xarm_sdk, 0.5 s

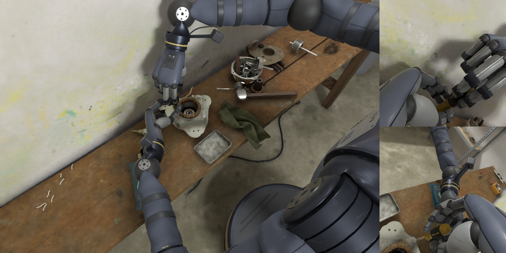R 535 134 193, 2 0 -100, -47 88 -1, 33, tips 15 23 124, 24 71 126, 7 71 125, -10 40 66, -22 39 60. L 537 143 149, 6 -100 -7, -100 -5 -3, 14, tips 15 -32 124, 24 -60 125, 6 -61 125, -10 -43 56, -22 -42 51. Base. Camera 137 405 783, 41 -33 -85, -66 -75 -3
right.set_servo_cartesian([534.7, 133.9, 192.7, -179.3, 1.1, -152.1])
right.set_gripper_position(295)
right.move_thumb(15.1, 22.9, 124.3)
right.move_index(24.1, 71.3, 125.7)
right.move_middle(6.6, 71.2, 125.4)
right.move_ring(-9.8, 40.0, 66.0)
right.move_little(-21.6, 38.8, 59.8)
left.set_servo_cartesian([536.8, 142.7, 149.2, -155.6, -85.6, -111.2])
left.set_gripper_position(123)
left.move_thumb(14.8, -31.6, 124.3)
left.move_index(23.9, -60.3, 125.3)
left.move_middle(5.8, -60.6, 125.5)
left.move_ring(-10.3, -43.1, 55.9)
left.move_little(-21.9, -41.6, 50.6)
base.move(0.0, 0.0, 0.0)

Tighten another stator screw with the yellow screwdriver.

right.set_servo_cartesian([533.8, 137.7, 192.8, -178.7, 1.0, -132.9])
right.set_gripper_position(293)
right.move_thumb(15.3, 23.3, 124.3)
right.move_index(24.1, 70.6, 125.7)
right.move_ring(-9.9, 40.0, 65.9)
right.move_little(-21.4, 38.8, 59.8)
left.set_servo_cartesian([536.7, 142.7, 148.9, -155.2, -85.6, -111.6])
left.set_gripper_position(0)
left.move_thumb(15.0, -43.5, 120.7)
left.move_index(22.9, -54.5, 123.4)
left.move_middle(5.5, -54.9, 123.3)
left.move_ring(-10.4, -43.4, 55.8)
left.move_little(-21.2, -40.8, 51.3)
base.move(0.0, 0.1, 0.0)
